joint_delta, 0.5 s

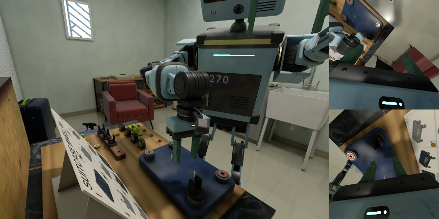R joints 92 11 -76 68 -109 93 5, 562 -52 173, 0 0 -100, 77 -64 0, 45. L joints 130 22 -76 79 107 -115 63, 484 117 513, 0 0 -100, 0 100 0, 110. Torso joints 468. Base. Camera 936 61 439, -85 -43 -31, -46 89 3

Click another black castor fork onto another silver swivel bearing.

R500501500501500500499500 L500498500499500500501500 B500549432
